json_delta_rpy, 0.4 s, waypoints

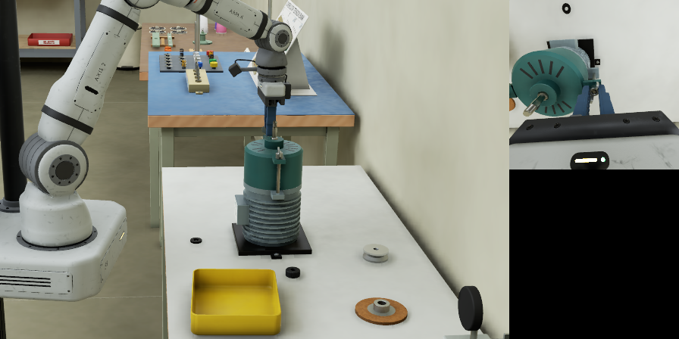R 484 332 971, 0 0 -100, -22 98 0, 14. Base. Camera 558 -1609 1531, -5 95 -32, 100 6 3

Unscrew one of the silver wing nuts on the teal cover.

{"arm": {"position": {"x": 0.1, "y": 0.0, "z": -0.3}, "rotation": {"roll": 0.0, "pitch": 0.0, "yaw": 12.2}, "grip": 0.39}, "base": {"forward": 0.2, "left": 0.0, "turn_left": 0.0}}
